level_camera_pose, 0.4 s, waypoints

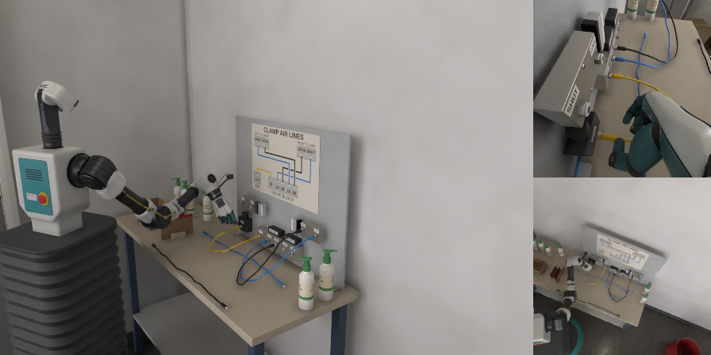R -153 702 1870, 34 86 39, 38 25 -89, 14, tips 18 26 106, 17 67 108, 7 44 74, -10 40 66, -21 39 59. Base. Camera 809, 0 26 97, 100 0 0
R462676718534586539538525411014t500500500i500500500m500500500r500500500l500500500 B500500500

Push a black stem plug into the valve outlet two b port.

R452679711522582553575520437014l501500500
